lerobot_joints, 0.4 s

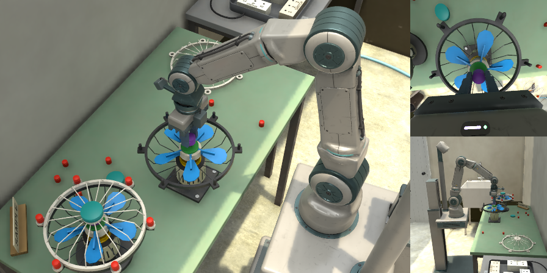R joints 10 8 11 121 -2 52 -168, 444 -3 192, 0 0 -100, -19 -98 0, 29. Torso joints 481. Base. Camera 97 746 1199, 24 -59 -77, -93 -37 0
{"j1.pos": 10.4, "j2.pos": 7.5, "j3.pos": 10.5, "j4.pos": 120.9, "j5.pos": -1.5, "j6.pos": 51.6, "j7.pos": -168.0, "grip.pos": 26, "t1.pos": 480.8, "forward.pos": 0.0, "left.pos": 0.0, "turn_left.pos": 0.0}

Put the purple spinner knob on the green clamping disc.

{"j1.pos": 10.0, "j2.pos": 8.8, "j3.pos": 10.5, "j4.pos": 122.1, "j5.pos": -2.2, "j6.pos": 49.1, "j7.pos": -166.8, "grip.pos": 17, "t1.pos": 480.8, "forward.pos": 0.2, "left.pos": 0.0, "turn_left.pos": 0.0}
